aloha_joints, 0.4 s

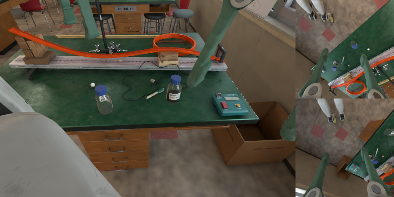R joints 168 -4 -89 92 -80 52 -165, 351 67 445, 2 2 -100, 4 100 2, 110. L joints 30 144 14 116 -77 57 121, 355 458 444, 0 0 -100, 10 99 0, 113. Torso joints 495. Camera 161 55 586, 54 48 -69, 67 -74 0
[0.532, 2.509, 0.252, 2.029, -1.351, 0.986, 2.115, 0.91, 2.934, -0.075, -1.551, 1.610, -1.404, 0.916, -2.880, 0.89, 0.495]

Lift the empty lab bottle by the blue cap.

[0.516, 2.479, 0.176, 2.068, -1.255, 0.909, 1.538, 0.64, 2.766, -0.015, -1.459, 1.801, -1.273, 0.575, -2.398, 0.89, 0.495]
